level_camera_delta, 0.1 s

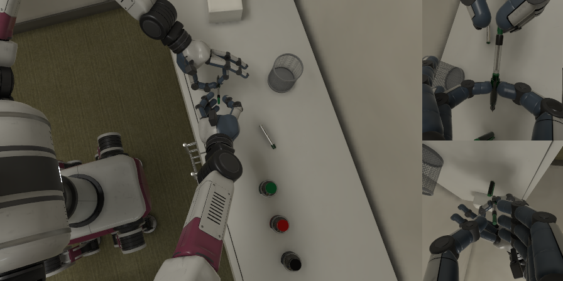R 23 779 249, 2 57 82, -95 27 -17, 14, tips 0 -17 145, 23 15 146, 0 15 147, -23 14 146. L 28 830 315, 64 60 -47, -76 54 -35, 5, tips 0 14 128, 23 -78 145, 0 -8 130, -23 -77 145. Camera 918, 0 98 19, 100 0 0

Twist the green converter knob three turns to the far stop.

R499501500500517525499t500501500i500500500m500500499r500500500 L499500500500500500495t500497498i500500500m500505498r500500500
